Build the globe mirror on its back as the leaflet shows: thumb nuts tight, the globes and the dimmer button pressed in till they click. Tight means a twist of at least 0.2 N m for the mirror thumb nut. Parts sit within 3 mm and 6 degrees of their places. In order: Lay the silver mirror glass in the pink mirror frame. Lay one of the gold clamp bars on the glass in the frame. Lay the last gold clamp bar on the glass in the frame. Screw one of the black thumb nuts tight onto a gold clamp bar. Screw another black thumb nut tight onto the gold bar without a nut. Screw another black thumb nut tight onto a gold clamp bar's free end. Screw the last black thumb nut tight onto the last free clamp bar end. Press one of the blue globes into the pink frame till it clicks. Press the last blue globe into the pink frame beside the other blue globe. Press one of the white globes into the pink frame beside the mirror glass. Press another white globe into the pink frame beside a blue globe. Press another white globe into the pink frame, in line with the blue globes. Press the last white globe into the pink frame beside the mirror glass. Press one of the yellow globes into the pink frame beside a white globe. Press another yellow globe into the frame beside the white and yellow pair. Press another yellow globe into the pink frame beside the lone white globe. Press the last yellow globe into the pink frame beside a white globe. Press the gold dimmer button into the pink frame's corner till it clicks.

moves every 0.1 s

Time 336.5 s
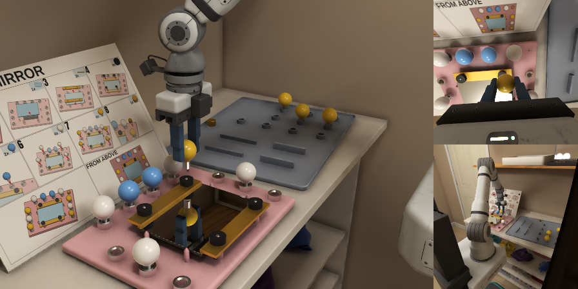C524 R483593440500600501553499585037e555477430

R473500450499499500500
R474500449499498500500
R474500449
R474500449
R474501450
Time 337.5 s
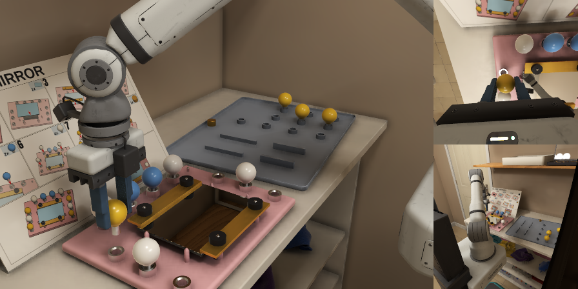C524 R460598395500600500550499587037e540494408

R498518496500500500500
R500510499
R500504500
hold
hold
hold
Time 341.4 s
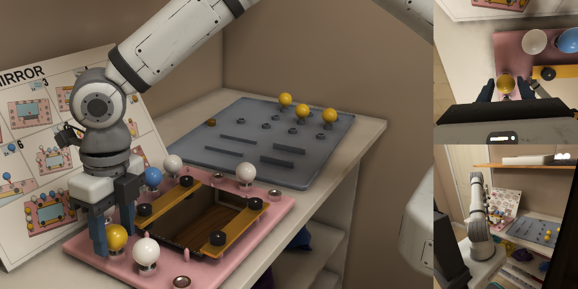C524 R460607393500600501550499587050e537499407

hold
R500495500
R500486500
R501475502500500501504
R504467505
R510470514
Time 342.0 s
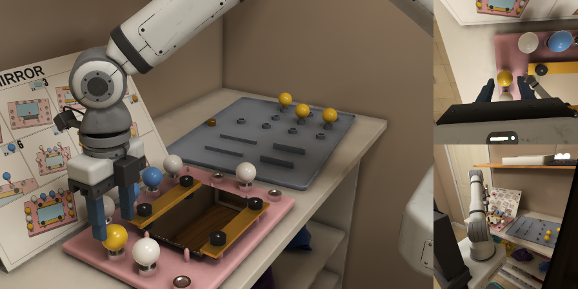C524 R460599394499600501550500587054e540494408

R518482527
R525493539
R530498547
R533499549
R533499550
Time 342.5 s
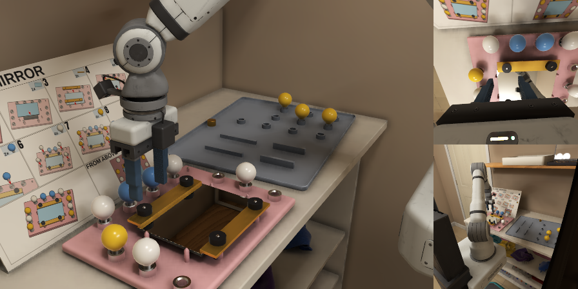C524 R473594414499600500550500587054e550482418

R533499550
R533500550
R533500550
R533500550
R533500550
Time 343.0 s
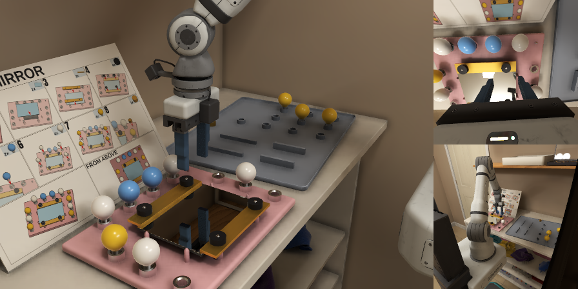C524 R489594439499600500550500587054e559474430

R533500550
R533500550
R533499550
R533500550
R533500550
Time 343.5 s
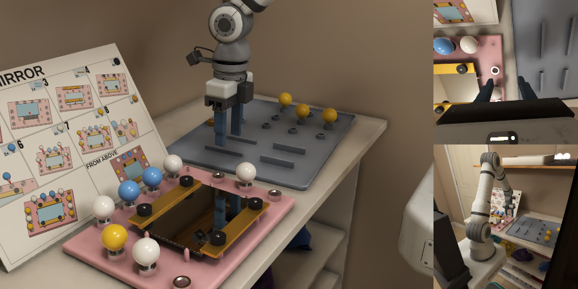C524 R504594463499600500550500587054e568470442

R533500550
R533500550
R533499550
R533500551
R533500551
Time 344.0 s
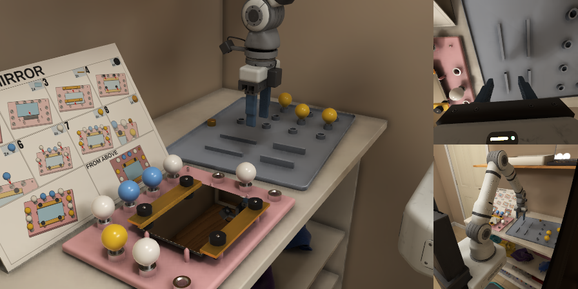C524 R521594488499600500550501587054e576469453

R532500550
R532500550
R532500550
R533500551
R533500550
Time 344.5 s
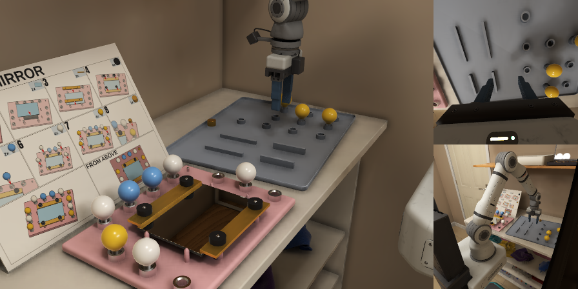C524 R537594514499600500550501587054e583471465

R532500550
R532500550
R529502546
R525508537
R517513525
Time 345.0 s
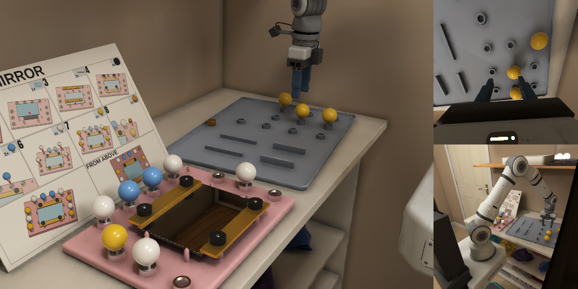C524 R554595540499600500550501587054e589476478

R508516513
R502514505
hold
hold
hold
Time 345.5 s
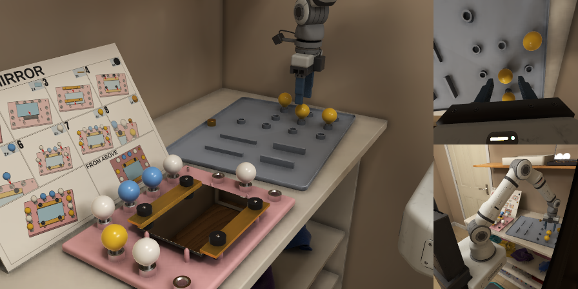C524 R556601544500600500550500587054e589480482

R500500499
R500504499
R500509499
R500516499
R500520500
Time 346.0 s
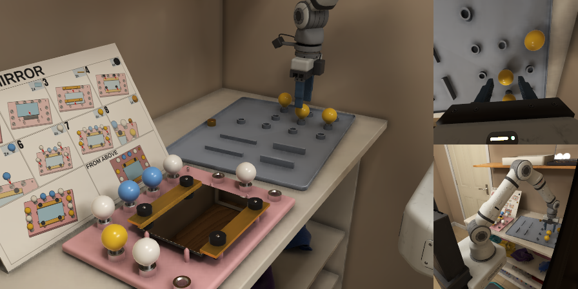C524 R556604544500600500550500587054e588481484

R500520500
R501516500
R501510500
hold
R500501500
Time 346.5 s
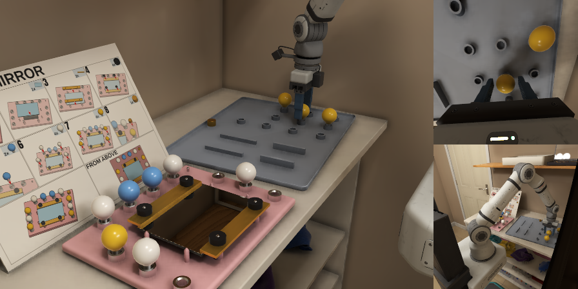C524 R556611544500600500550500587054e586485487

hold
R500500500500501499460
R500499500500501499460
R500499500500500500460
hold
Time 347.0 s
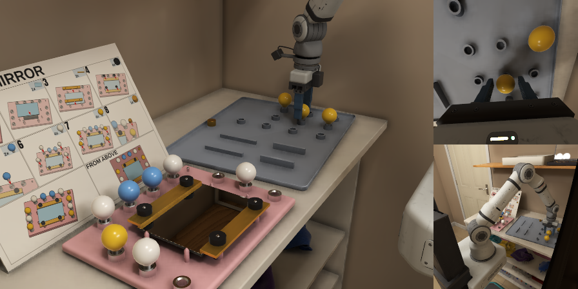C524 R556611544500600500551500586054e586485487

R500500500
R500500500500500500460
R500500500500500500460
R500500499500500500490
R500500500500500500490
R500500500500500500490
R500500500500500500490
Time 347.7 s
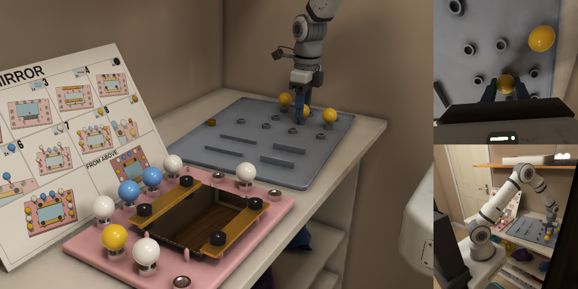C524 R556611544500600500550500586037e586485487

hold
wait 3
R500490500
R500479500
R500466498
R499461495500499500500
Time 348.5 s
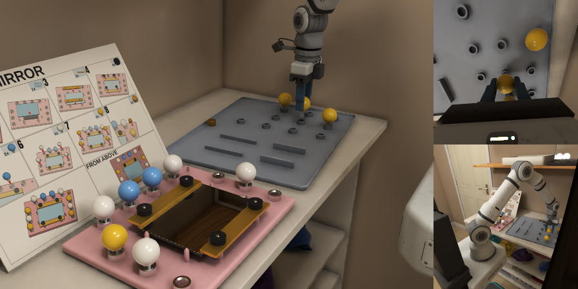C524 R556606544500600500550500586037e588481483

R495466484
R491478471
R488490457500499500500
R486496448
R484499443499498500500
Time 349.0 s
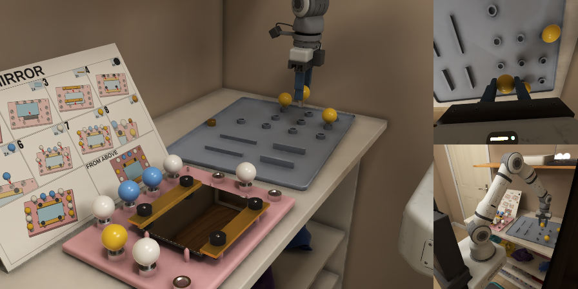C524 R552593527500600501549499587037e589471470

R483500442
R484500442499498500500
R484500442
R484500443
R483500443499499500500
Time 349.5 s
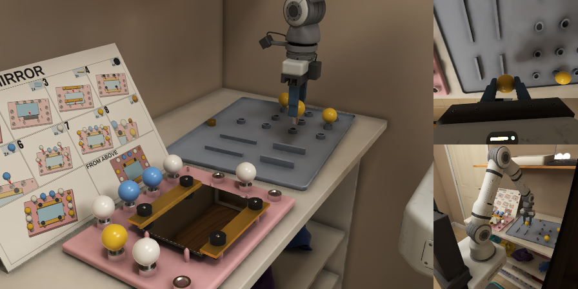C524 R544594498500600501547499588037e587465454

R482500443499498500500
R481499443
R480500444500498501500
R479500444500498501500
R478500444499498500500
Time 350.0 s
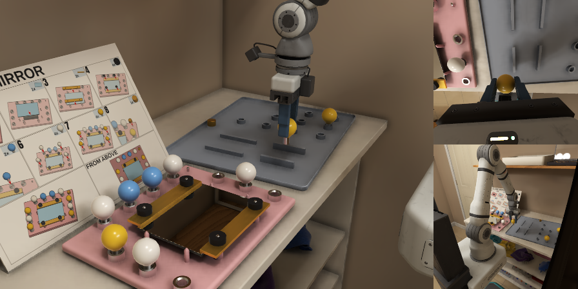C524 R534594469500600501544499590037e585462441

R477499445499498500500
R476500446
R475500446499498501500
R473500446
R472499446499498500500
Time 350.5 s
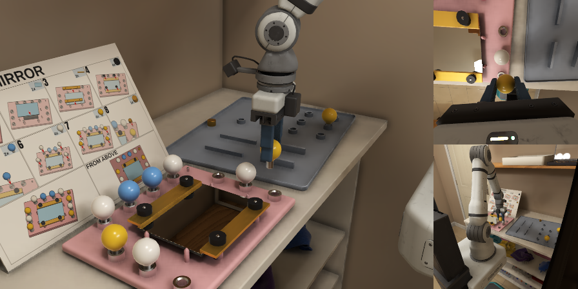C524 R522594441500600501541499591037e580462430

R472500447499498500500
R471500447499498500500
R470500448
R469500448499498500500
R468500448
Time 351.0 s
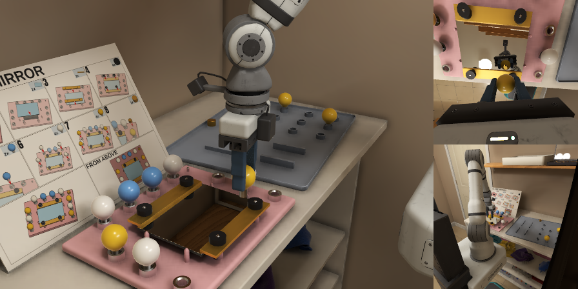C524 R508593414500600501539499592037e571466418

R468500448
R469500448500499501500
R469500448500498501500
R470501450
R472504454499499500500
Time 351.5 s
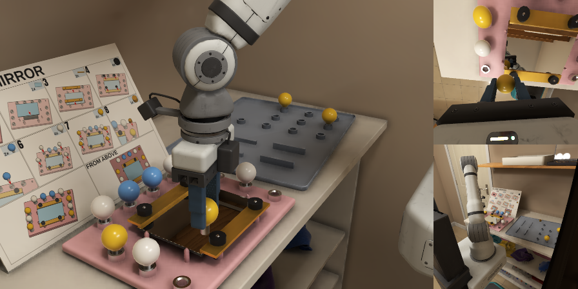C524 R494593390500600501537499593037e561474406

R479512465
R486520477
R493522488
R497519495
R499511499
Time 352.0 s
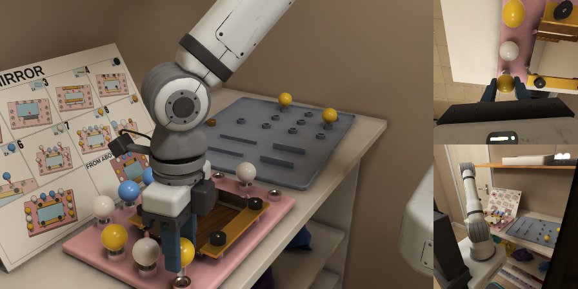C524 R486602376500600500536500593037e553482399

hold
hold
hold
hold
R500500500501500500500
R501501500503500500500
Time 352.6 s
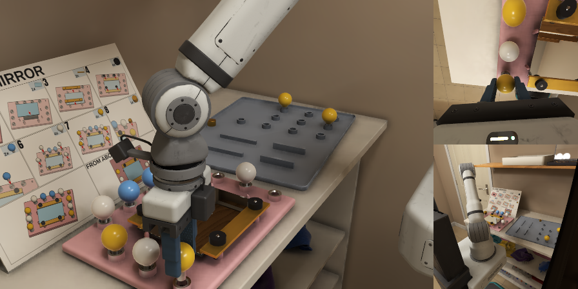C524 R486603376500600501536499593037e553483399

R501503499505500500500
R501504499504500500500
R500505500
R500506501
R500506501
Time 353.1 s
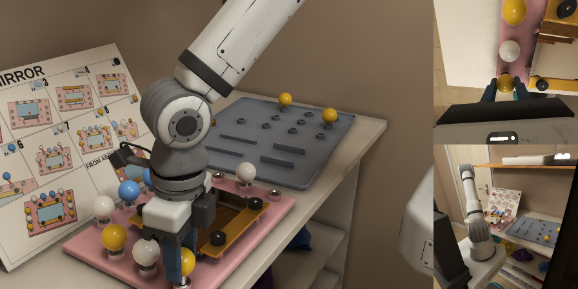C524 R487605376500600505536495593037e552484397

R500506500
R500506501
R500505501
R500505501
R500505501
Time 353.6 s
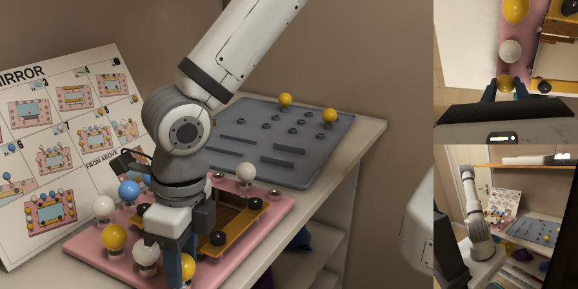C524 R487608376500600504536496593037e551485397

R500505501
hold
R500506501
hold
R499500500500500500500
R500500500501500500500
hold
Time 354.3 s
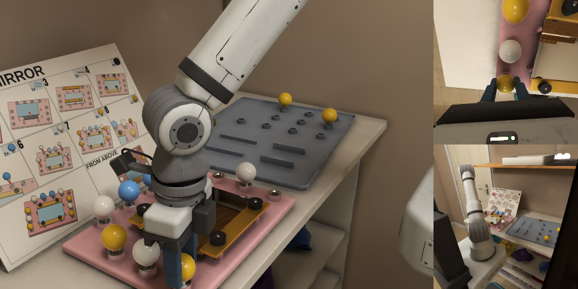C524 R487608376499600504536496593037e551485397

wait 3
R500500501
R500499501
hold
hold
R500499501502500500514
R500499501502500500513
hold
hold
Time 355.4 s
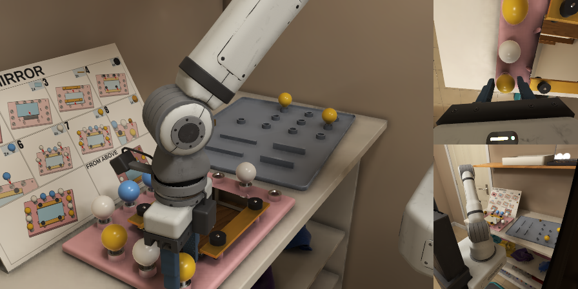C524 R487607376499600505536495593050e551485397

hold
hold
R501495500
R500487500
R501476501500500500504
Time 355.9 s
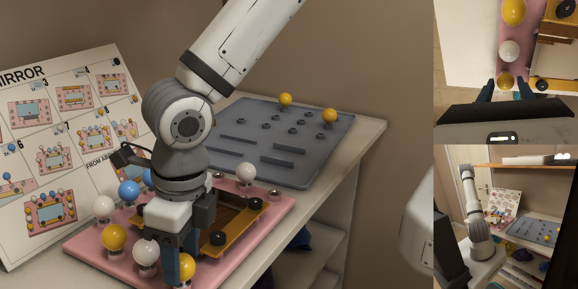C524 R487604376499600506536495593050e552484397

R502469504
R508471513
R514481525499501499500
R520491537
R525497545
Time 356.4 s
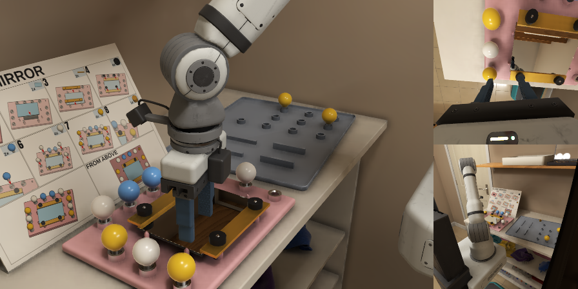C524 R492594386500600505537496593054e560475404

R528499549500501500500
R529500550
R528500550500501500500
R528500550500501500500
R528499550500501500500
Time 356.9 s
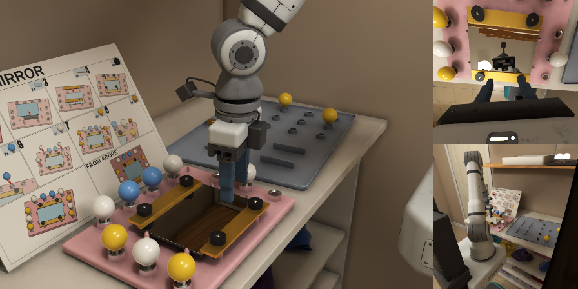C524 R507594414499600504538497592054e569467416

R528499550500501500500
R528500549
R528500550500501500500
R528500550500502499500
R528500550
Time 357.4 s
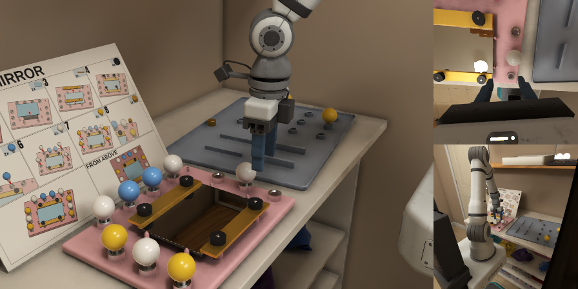C524 R521594439500600503540498591054e578463428

R527500550
R527500550500501500500
R527499550
R527499550500501500500
R528500550
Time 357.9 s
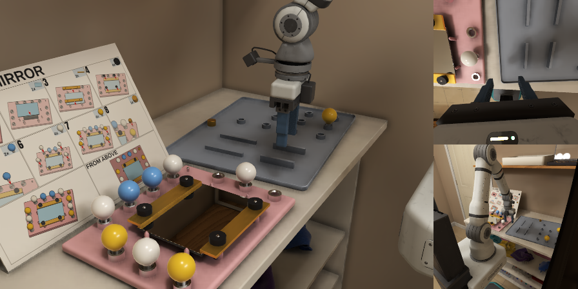C524 R535594465499600501542499591054e585461438

R528500551500502499500
R527500551
R527500551
R527500551501501500500
R527500551
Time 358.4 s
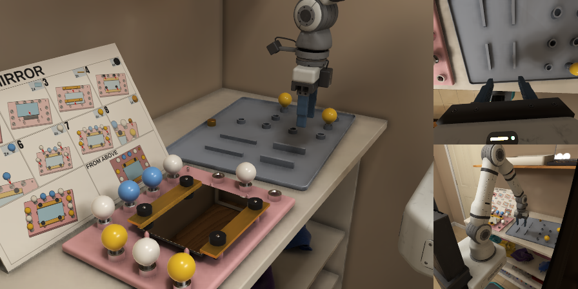C524 R549594491499600501544500590054e590462449

R527500551500501499500
R527500551500501499500
R527500551
R527500551500501500500
R527500551
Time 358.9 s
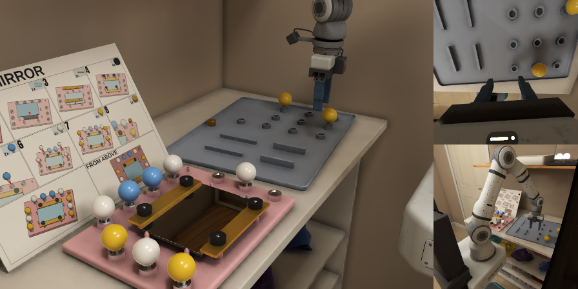C524 R563594516499600500545501589054e595465462

R527500551500501499500
R524503546
R519508537
R513513525501501500500
R507516513
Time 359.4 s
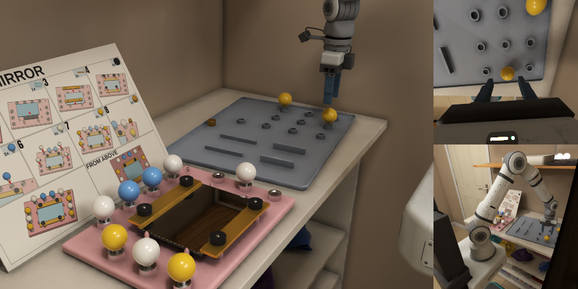C524 R573598535500600500546500589054e598471474

R502513504
R500507500
hold
R500500500
hold
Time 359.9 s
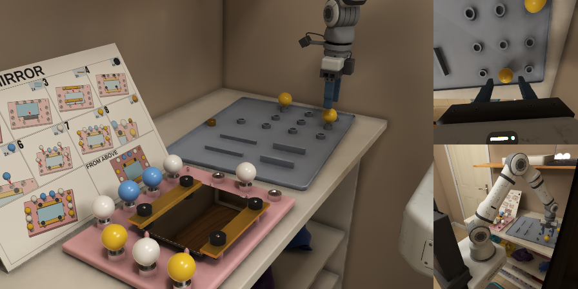C524 R573600535500600500546500589054e597473477

R499503500
R500509500
R500516500
R500521500
R500520500
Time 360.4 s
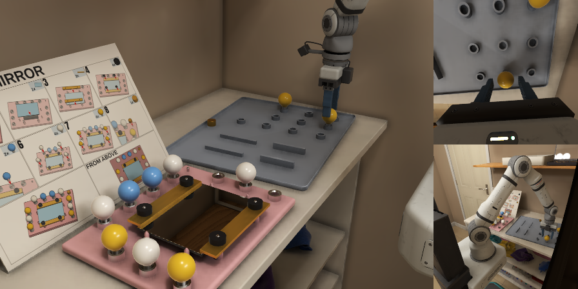C524 R573607535500600500546500589054e596476480

R500516500
R500510500500499500500
R500505500
hold
hold
R500499500500500500460
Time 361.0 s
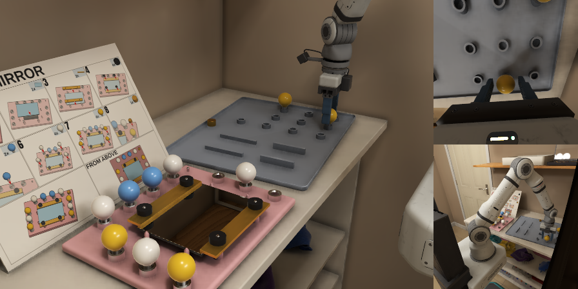C524 R573611535500600500546500589054e595478483

R500500500500500500460
R500500500500500500460
R500500500500500500460
R500499500500500500490
R500499500500500500490
R500500500500500500490
R500500500500500500490
hold
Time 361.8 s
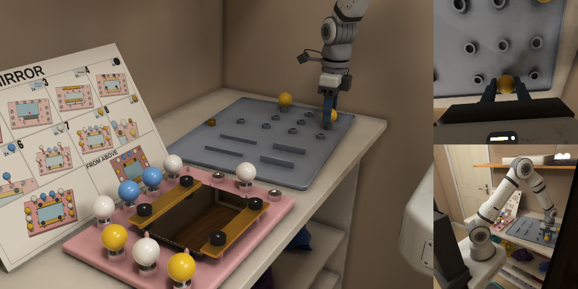C524 R573611535500600500546500589038e595478483

hold
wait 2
R500491500
R500482499
R498474498
R495474494
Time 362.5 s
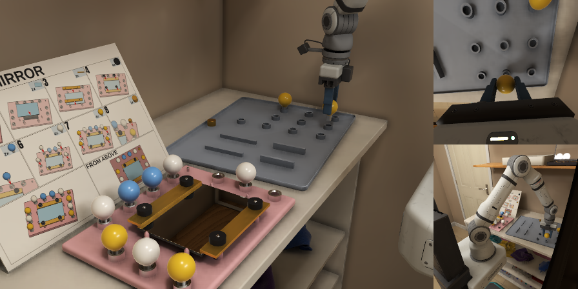C524 R572603535500600500546500589038e596475479

R487481486
R479490477
R470497468
R465499463
R462500459
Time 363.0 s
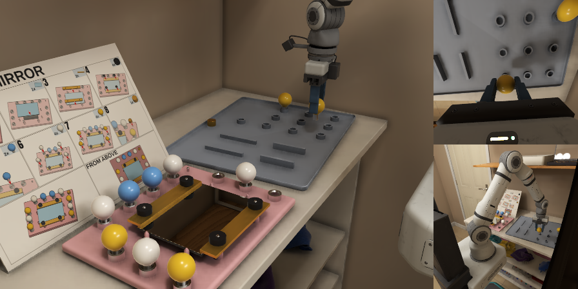C524 R559600521501600500546499589038e592470470

R462500459
R462500459
R462500460
R461500460
R462500459
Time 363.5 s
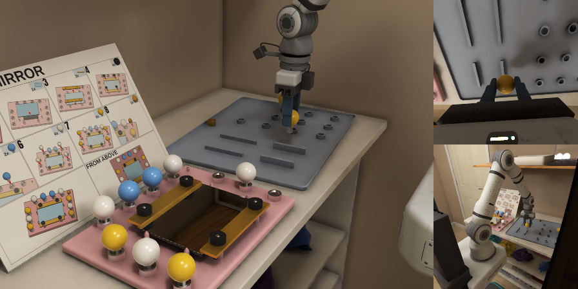C524 R539600500501600501546499589038e583469460

R462500459
R462500459
R462500460
R461500460
R461500460
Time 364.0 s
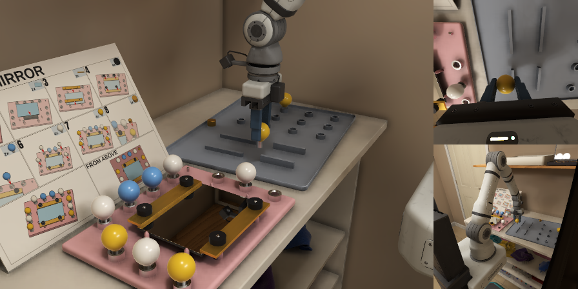C524 R522600481501600501546499589038e573469450

R461500459
R462500460
R463500461
R468501466
R474503473
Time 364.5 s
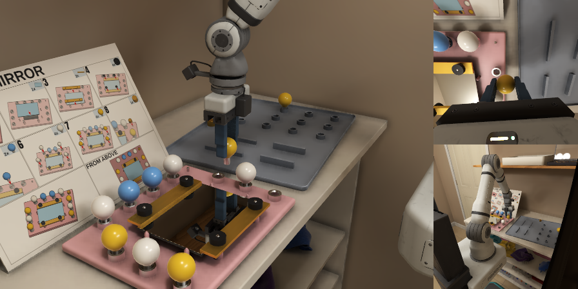C524 R502600459501600501546499589038e563473441

R484507483
R492511491
R497508498
R499503500
hold
hold
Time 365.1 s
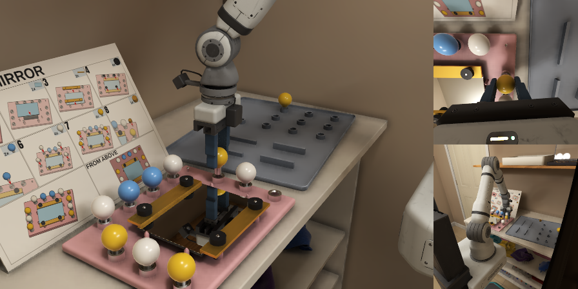C524 R499604456500600500546500589038e559476439

R501501500
R501502499
R501504499
R500505500
R500505500
